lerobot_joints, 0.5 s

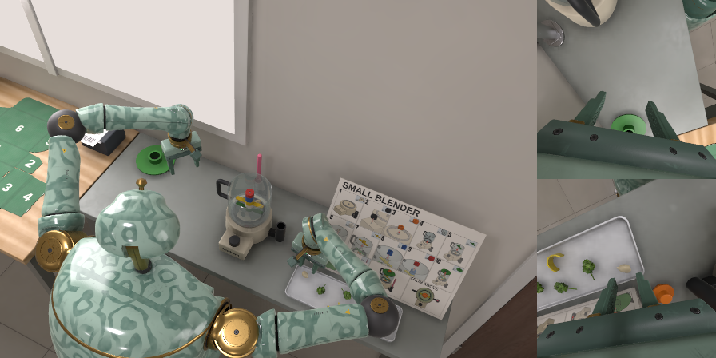R joints 117 63 -113 119 -117 94 -146, 445 -296 50, 0 0 -100, 14 99 0, 34. L joints 135 31 -122 93 146 -92 128, 533 178 164, 0 0 -100, -77 64 0, 70. Torso joints 252. Base. Camera -243 -409 1318, 58 22 -78, 42 -91 5
{"right_j1.pos": 116.9, "right_j2.pos": 63.0, "right_j3.pos": -112.9, "right_j4.pos": 118.6, "right_j5.pos": -116.6, "right_j6.pos": 94.0, "right_j7.pos": -146.3, "right_grip.pos": 31, "left_j1.pos": 135.1, "left_j2.pos": 31.2, "left_j3.pos": -121.8, "left_j4.pos": 93.2, "left_j5.pos": 145.6, "left_j6.pos": -91.9, "left_j7.pos": 128.5, "left_grip.pos": 64, "t1.pos": 252.4, "forward.pos": 0.0, "left.pos": 0.0, "turn_left.pos": 0.0}

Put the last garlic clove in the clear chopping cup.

{"right_j1.pos": 113.9, "right_j2.pos": 63.9, "right_j3.pos": -113.8, "right_j4.pos": 120.9, "right_j5.pos": -119.0, "right_j6.pos": 91.1, "right_j7.pos": -143.6, "right_grip.pos": 28, "left_j1.pos": 135.1, "left_j2.pos": 31.2, "left_j3.pos": -121.8, "left_j4.pos": 93.2, "left_j5.pos": 145.6, "left_j6.pos": -91.9, "left_j7.pos": 128.4, "left_grip.pos": 64, "t1.pos": 252.4, "forward.pos": 0.0, "left.pos": 0.0, "turn_left.pos": 0.0}
